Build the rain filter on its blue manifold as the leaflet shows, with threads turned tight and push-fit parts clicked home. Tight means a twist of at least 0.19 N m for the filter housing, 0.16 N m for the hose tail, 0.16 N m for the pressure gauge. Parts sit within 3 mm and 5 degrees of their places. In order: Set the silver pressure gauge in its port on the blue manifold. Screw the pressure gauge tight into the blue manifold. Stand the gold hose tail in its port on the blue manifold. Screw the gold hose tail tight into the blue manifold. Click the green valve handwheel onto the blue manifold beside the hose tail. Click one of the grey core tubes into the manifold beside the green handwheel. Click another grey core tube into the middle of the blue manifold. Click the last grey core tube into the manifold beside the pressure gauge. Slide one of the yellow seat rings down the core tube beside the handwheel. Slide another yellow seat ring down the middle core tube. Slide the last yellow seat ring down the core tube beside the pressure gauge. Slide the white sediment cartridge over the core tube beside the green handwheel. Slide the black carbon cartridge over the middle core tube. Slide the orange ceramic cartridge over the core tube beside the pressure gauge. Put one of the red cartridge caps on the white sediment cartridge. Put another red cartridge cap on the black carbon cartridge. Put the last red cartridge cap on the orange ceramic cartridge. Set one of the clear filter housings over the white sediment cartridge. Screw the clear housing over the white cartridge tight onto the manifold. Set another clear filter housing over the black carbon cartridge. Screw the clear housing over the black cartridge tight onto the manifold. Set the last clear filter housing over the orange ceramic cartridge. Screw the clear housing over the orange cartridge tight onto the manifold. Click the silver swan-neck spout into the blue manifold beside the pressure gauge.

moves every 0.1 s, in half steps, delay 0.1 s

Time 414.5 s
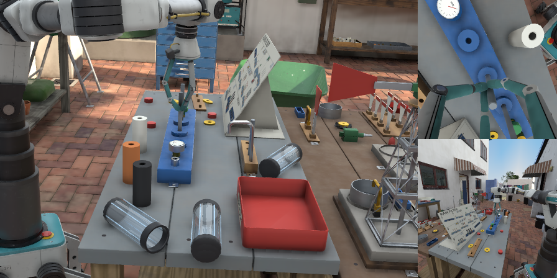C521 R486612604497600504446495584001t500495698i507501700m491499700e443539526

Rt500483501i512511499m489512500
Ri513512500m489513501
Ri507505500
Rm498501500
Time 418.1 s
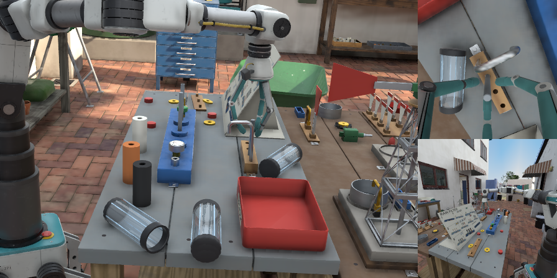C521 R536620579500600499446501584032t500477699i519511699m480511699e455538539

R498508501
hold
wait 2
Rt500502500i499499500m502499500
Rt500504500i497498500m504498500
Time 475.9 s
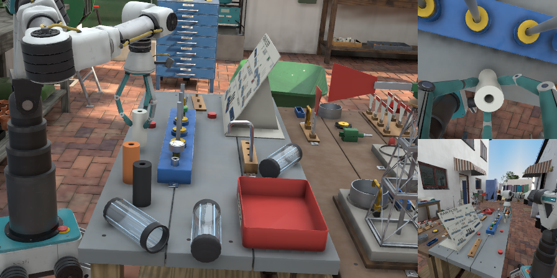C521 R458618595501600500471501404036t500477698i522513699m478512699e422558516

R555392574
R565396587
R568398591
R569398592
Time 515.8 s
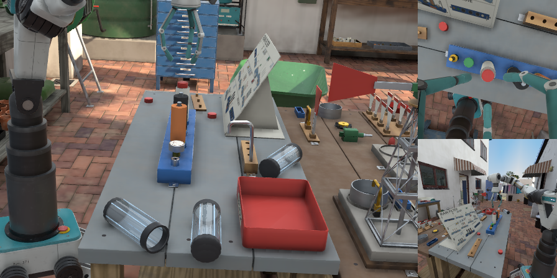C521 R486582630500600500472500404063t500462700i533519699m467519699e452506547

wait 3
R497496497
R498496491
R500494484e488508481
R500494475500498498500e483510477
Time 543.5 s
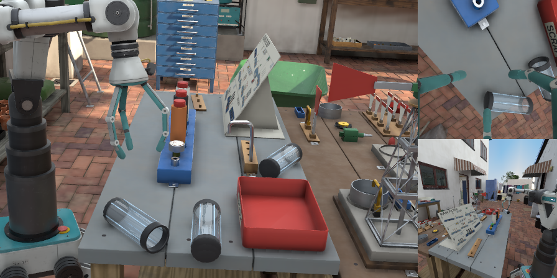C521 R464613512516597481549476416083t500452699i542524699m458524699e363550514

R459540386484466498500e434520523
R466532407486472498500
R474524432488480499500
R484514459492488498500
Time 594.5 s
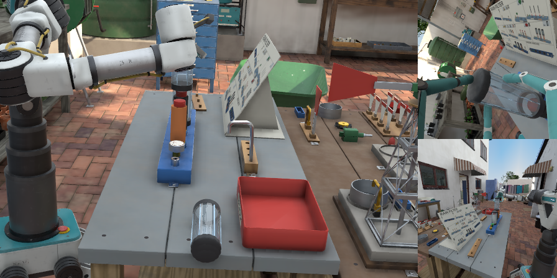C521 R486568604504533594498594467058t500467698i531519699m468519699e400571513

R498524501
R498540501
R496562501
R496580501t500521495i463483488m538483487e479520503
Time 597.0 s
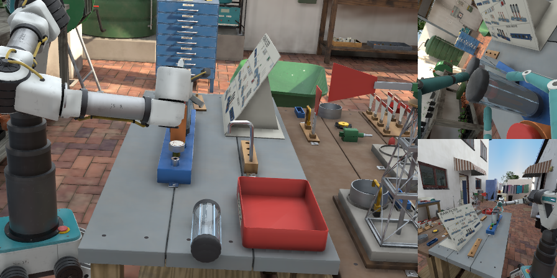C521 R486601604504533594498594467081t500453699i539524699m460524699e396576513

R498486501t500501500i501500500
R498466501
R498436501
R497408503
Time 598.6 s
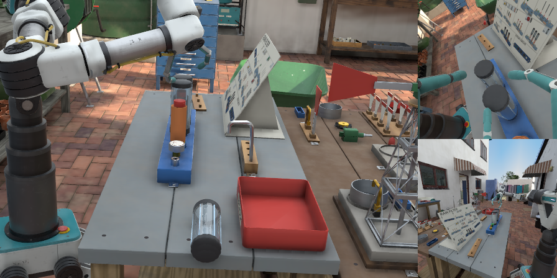C521 R486583605503567574559558445082t500452699i541524699m459524699e411565514

R498496510454446455500
R497498512455444460500
R499498512456442464500
R497500512455440468500
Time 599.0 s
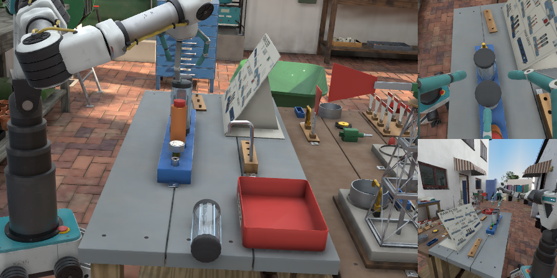C521 R486584605502583556585528455082t500452699i541524699m459524699e422559516

R497502512454436470500
R497502512455434474500
R497502512456432478500
R498504514455432482500
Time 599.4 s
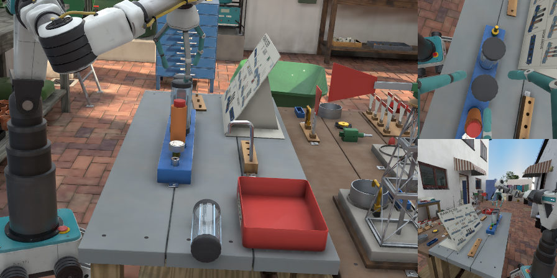C521 R486585605501594534599505484082t500452699i541524699m459524699e433551520

R498506514456430487500
R498508514455430489500
R497514512460438494500e554460539
R496522507472454497500
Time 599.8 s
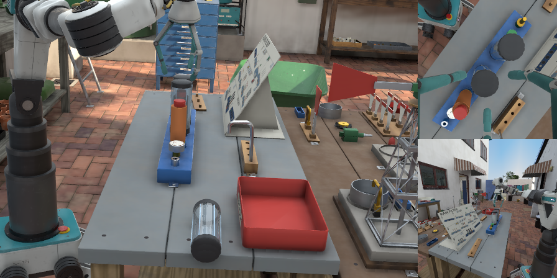C521 R486587606500599510598498522082t500452699i541524699m459524699e445543527

R495530505482472499500
R496540501
R498538501
R498526501
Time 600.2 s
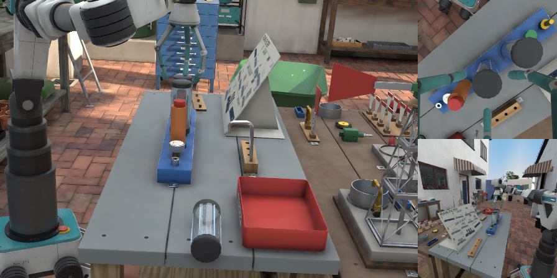C521 R486592606500600500593501538082t500452699i541524699m459524699e447542529

hold
hold
hold
hold
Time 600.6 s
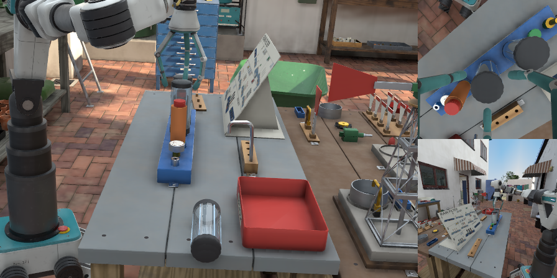C521 R486595606500600500593500538082t500452699i541524699m459524699e447542529

Rt500506500i495497500m505497500
Rt500511500i490494500m510494500
Rt500512500i490494500m510494500
Rt500512500i490494500m510494500
Rt500503500i497498500m504498500
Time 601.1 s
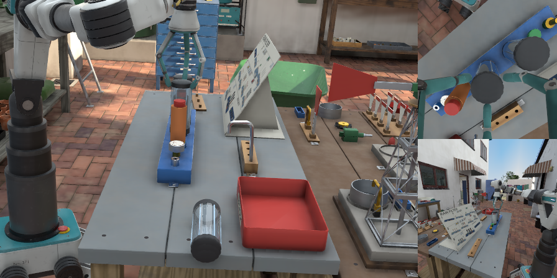C521 R486595606500600500593500538057t500465699i530518699m470517699e447542529

Rt500511498i486492497m514492497
Rt500521494i474485492m525485492
Rt500528491i466480487m533481487
R498498501500524498500t500527492
R498498501500568498500
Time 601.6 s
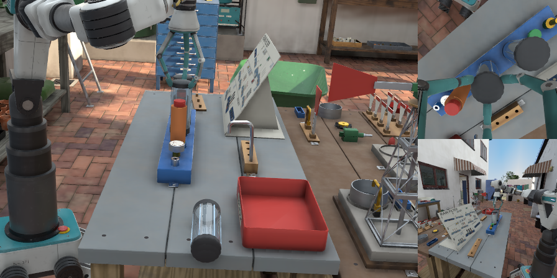C521 R486595605500600500593500536050t500469698i527516699m473516699e447542529

R500498502500610498500t500525493
R500498502500636500500
R500498502500646500500
R500498502500650500500e493498496
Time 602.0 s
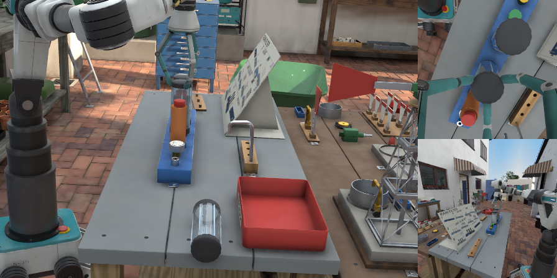C521 R486595605500600500596500473050t500468698i527516699m473515699e447543529

R500498502500652500500
R500498502500652500500
R500498502500652500500
R500498502500650500500
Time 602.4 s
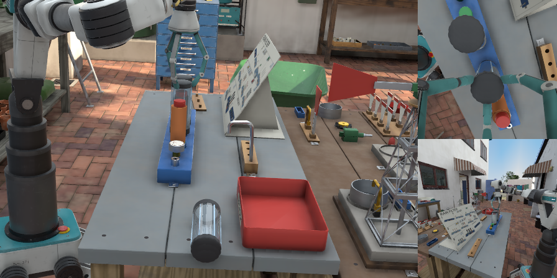C521 R486595605500600500546500411050t500468698i527516699m473515699e447542529

R500498502500650500500
R498498501498650500500
R498498501498652500500
R498498501498652500500
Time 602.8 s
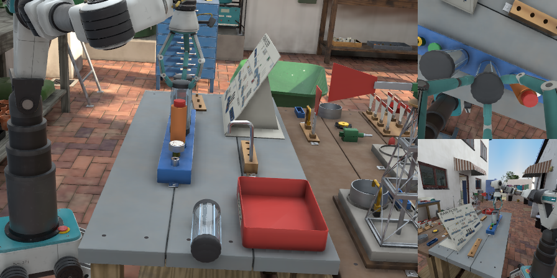C521 R486595606500600500467500406050t500469698i527516699m473516699e447543529

R498498501500652500500
R498498501500650498500
R498498501500650500500
R498498501500650500500m532479488
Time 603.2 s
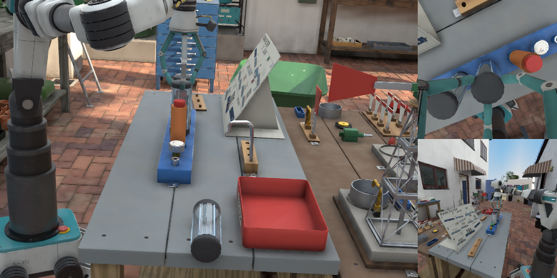C521 R486595606500600500409500460050t500469698i527516699m473516699e447543529

R498498501500652500500
R498498501500652500500
R498498501498652500500
R500498502500650500500
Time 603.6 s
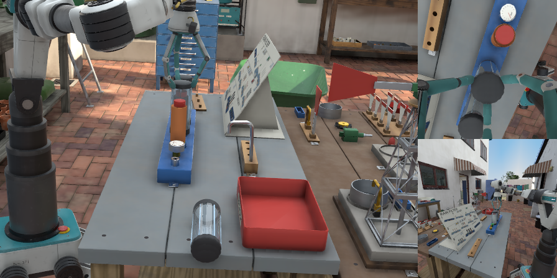C521 R486595606500600500408500540050t500469698i527516699m473516699e447544529

R500498502500650500500
R498498501500650500500
R498498501500652500500
R498498501500652500500
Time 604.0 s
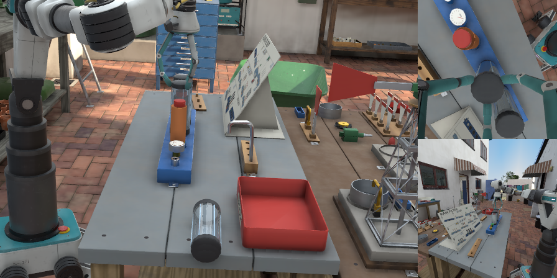C521 R486595606500600500466500594050t500469698i527516699m473516699e447544529

R498498501500626500500
R498498501500582500500
R498498501500540500500
hold
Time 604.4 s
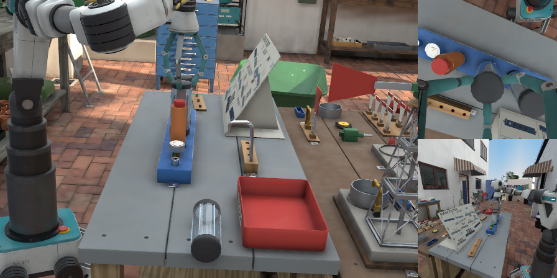C521 R486596605500600500520500598050t500469698i527516699m473515699e447545529

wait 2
Rt500519495i475485491m524486492
R498496501500498500500t500506499i491495498m508495498
R500496502500496500500t500499500i501500500m499500500
R498498501500488500500t500499500i501501500m499501500
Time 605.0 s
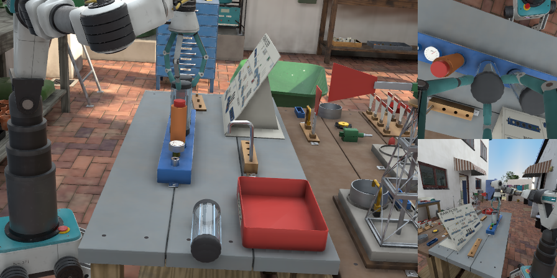C521 R486595605500600500521500598052t500467698i528517699m472516699e447545529

R498498501500452500500t500499500i501501500m499501500
R498498501500412500500t500498500i501501500m498501500
R498498501500378500500t500495500i505502500m495503500
R498498501500362500500t500494500i506502500m494503500
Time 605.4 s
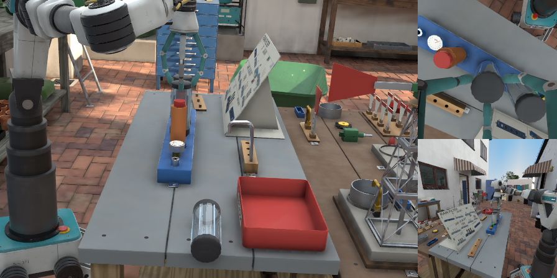C521 R486596606500600500485500599058t500464698i531519699m470517699e448545529

R498496501500356500500t500496501
R498496501500354498500
R497496503500354498500m499501501
R495498503500352498500i500500501e497500497
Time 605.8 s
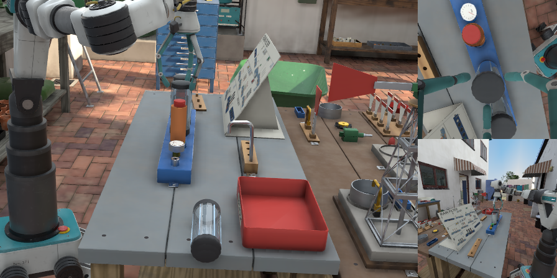C521 R486595606500600500419500559068t500460699i535520699m465520699e448546529

R496498501500352500500
R496498501500352500500
R498498501500354500500
R498498501500354500500
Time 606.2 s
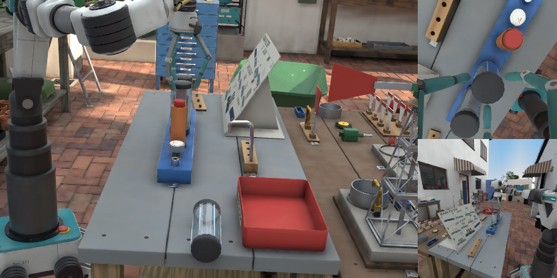C521 R486595606499600500401500483068t500460699i535520700m465520700e448546529

R498498501500354498500
R498496501500354498500
R498496501500354498500
R498496501500354500500
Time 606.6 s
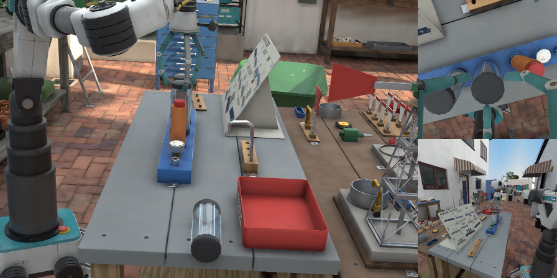C521 R486595606500600500443500418068t500460699i535520700m465520700e448546529

R498498501500354500500
R498498501500354500500
R496498501500354500500
R496498501500352500500
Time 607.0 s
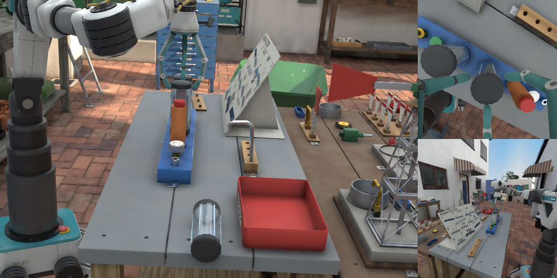C521 R486595606500600500519500402068t500460699i535520700m465520700e448547529

R498498501500352500500
R498498501500352500500
R498496501500354500500
R498496501500354500500
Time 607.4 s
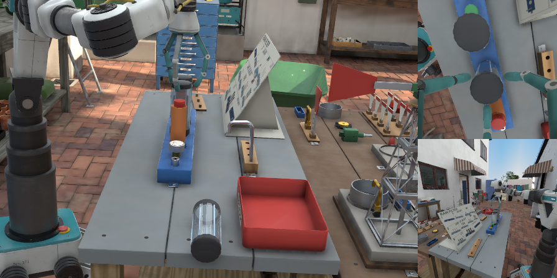C521 R486596606500600500584500445068t500460699i535520700m465520700e448547530

R498498501500354500500
R498498501500354500500
R498498501500354500500
R498496501500360500500
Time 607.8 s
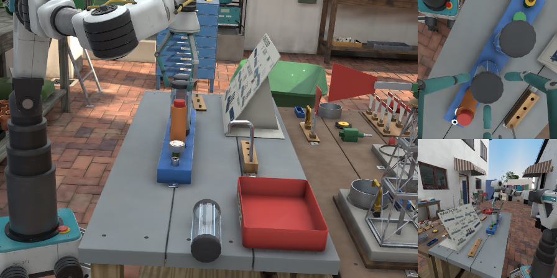C521 R486596605500600500598500521068t500460699i535520700m465520700e449548530

R497496503500398500500
R496498501500440500500
hold
Rt500499500
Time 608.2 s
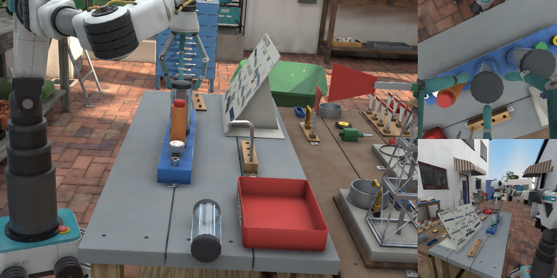C521 R486596605500600500579500561068t500460699i535520700m465520700e449548530

hold
hold
R497498503500502500500t500506500i495497500m505497500
R497498503500504500500t500511500i490494500m510494500
Rt500506501i495497500m505497500
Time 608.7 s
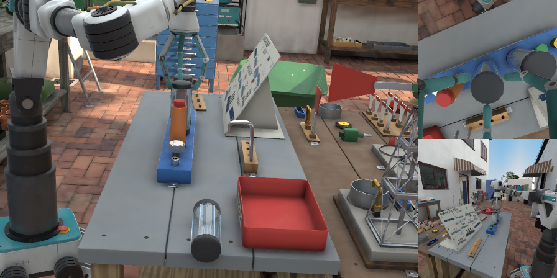C521 R486596606500600500579500561058t500465699i531518700m469518700e449548530

R498496501500512500500t500507499i490494498m510495498
R498496501500548500500t500516496i480489494m520489494
R498498501500590498500t500526492i467482488m532481488
R498498501500624498500t500527492i466481487m532480488
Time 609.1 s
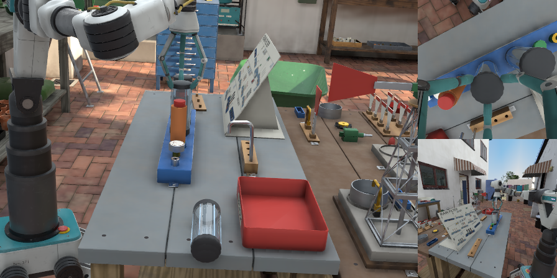C521 R486596606500600500589500545051t500468699i528515699m473516699e449549530

R498498501500640498500t500526492m532480488
R500498502500646500500
R500498502500646500500
R500496502500648500500i466482488
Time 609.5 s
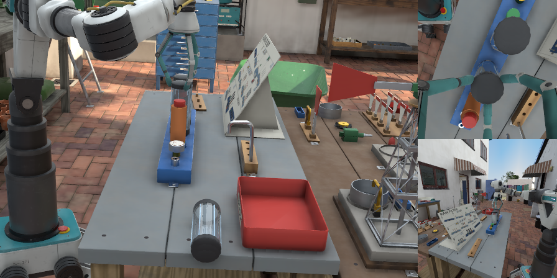C521 R486596606500600500595500470050t500468698i527515699m473516699e449549530

R498496501500648500500
R498498501500648500500e495492495
R498498501500648500500
R498496501500648500500
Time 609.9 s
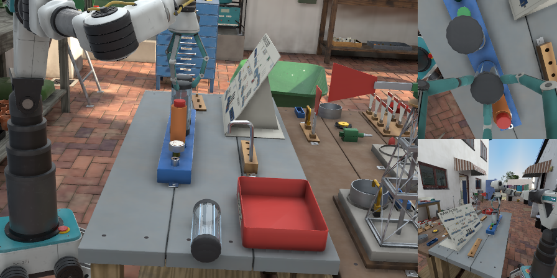C521 R486596606500600500545500411050t500469698i527516699m472516699e449548530

R498498501500648500500
R498498501500648500500t500525493i467481488m532479488
R498496501500648500500
R498496501500648500500
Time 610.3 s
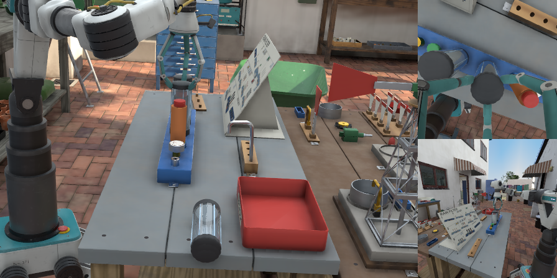C521 R486596606500600500467500406050t500469698i527516699m472516699e449548530

R498498501500648500500
R498498501500648500500
R497498503500646500500
R497496503500646500500
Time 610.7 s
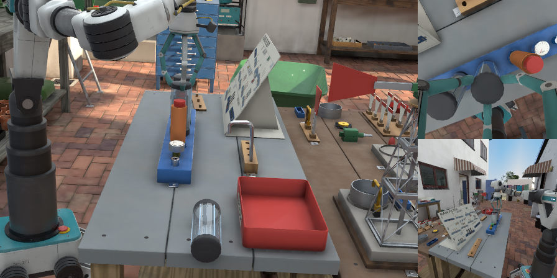C521 R486596605499600500409500458050t500469698i527516699m473516699e449549530

R497496503498648500500e495496495
R497498503498648500500
R497498503498648500500
R498498501500648498500
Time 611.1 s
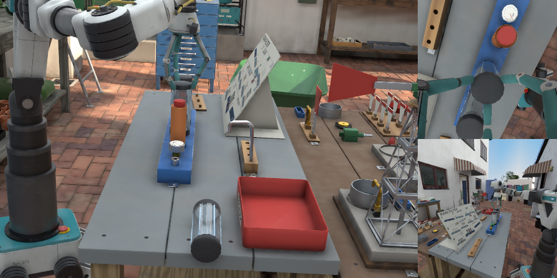C521 R486596605500600500407500536050t500469698i527516699m473516699e449548530

R500498502500648500500
R500498502500648500500
R500498502500648500500
R499498504500648500500
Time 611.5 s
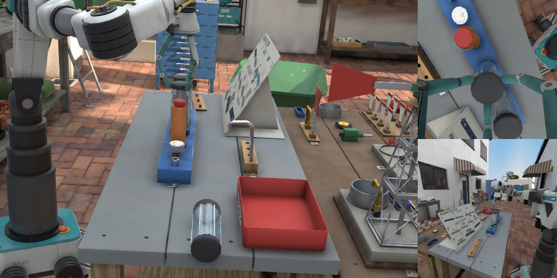C521 R486596605500600500461500592050t500469698i528515699m473516699e448548529

R500498502500640500500
R500496502500602500500i466483488m531478488
R500496502500560500500
hold
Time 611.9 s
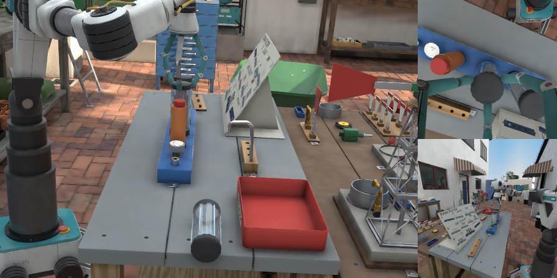C521 R486596606500600500522500598050t500468698i527515699m473516699e448549529

hold
hold
hold
R500496502498498500500t500513497i482491495m516489495
R500496502498496500500t500501500i500500501m500500501
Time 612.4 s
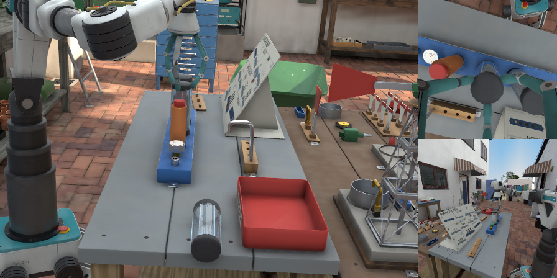C521 R486596606500600501526500597050t500468698i527515699m473516699e448549529

Rt500499500i501500500m499500500
R498496501500488500500t500499500i501501500m499501500
R498498501500452500500t500499499i501501499m498501499e492494492
R498498501500410500500t500498500i501501500m498501500
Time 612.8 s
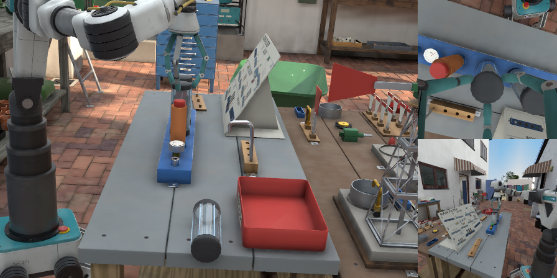C521 R486596606500600500522500597055t500466699i530517700m471517699e449549530

R498498501500376500500t500494500i506503500m494503500
R496498501500360500500t500494501i505503500
R496498501500356500500t500496501
R496498501500354500500
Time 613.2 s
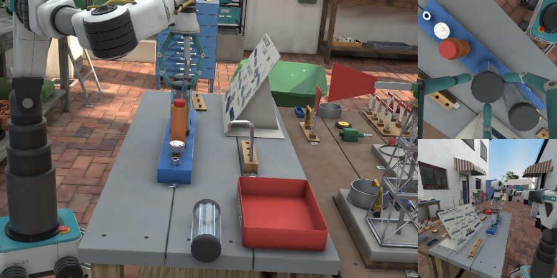C521 R486596606500600500460500592067t500460699i535520699m466519699e449548530

R498496501500354500500
R498498501500352500500
R498498501500352500500
R498498501500352498500
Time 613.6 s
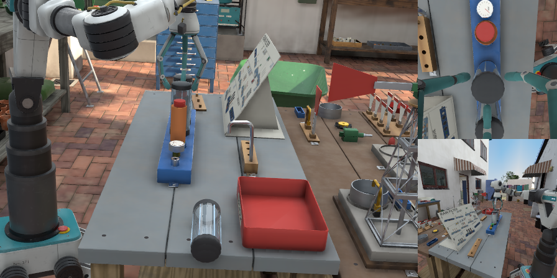C521 R486596606499600500407500536068t500459699i535520699m465520699e449549530

R496496501500354498500e493496494
R498496501500354500500
R498496501500354500500
R498498501500354500500
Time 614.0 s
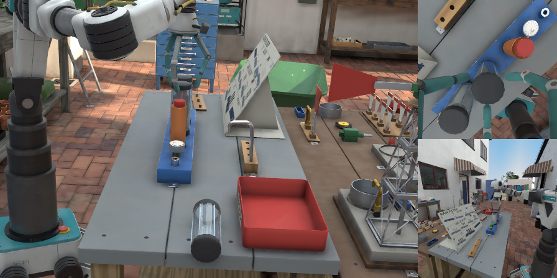C521 R486596605500600500409500458068t500459699i535520699m465520699e449548530

R498498501500354500500
R496498501500354500500
R495498503500354500500
R497496503500354500500e494496492
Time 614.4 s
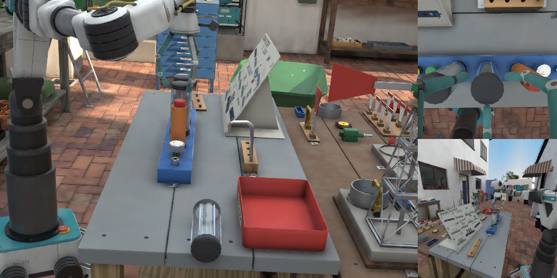C521 R486596605500600500466500406068t500459699i535520699m465520699e449549530

R498496501500354500500
R498496501500352500500
R498498501500352500500
R498498501500352500500
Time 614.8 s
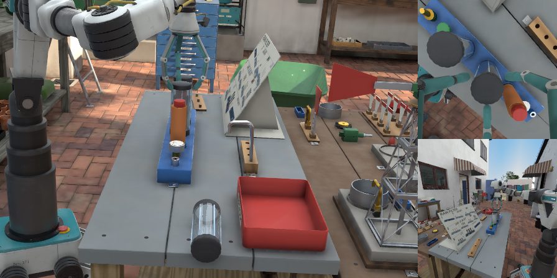C521 R486596606500600500544500410068t500459699i535520699m465520699e449548530

R498498501500354500500
R498496501500354500500
R496498501500354500500
R498498501500354500500
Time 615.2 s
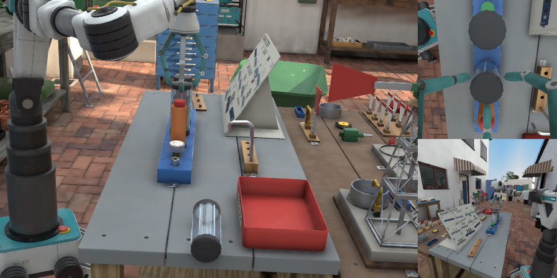C521 R486596606500600500595500469068t500459699i535520699m465520699e449549530

R498498501500354500500
R498498501500360500500e493498494
R498498501500398500500
R498496501500440500500
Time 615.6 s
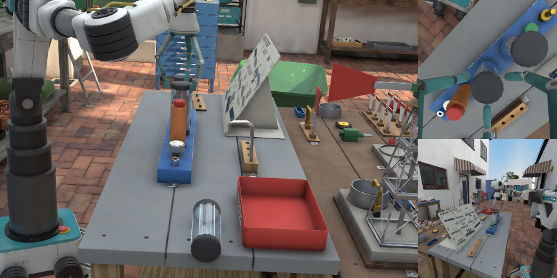C521 R486596606500600500590500544068t500459699i535520699m465520699e449549530

hold
hold
hold
hold
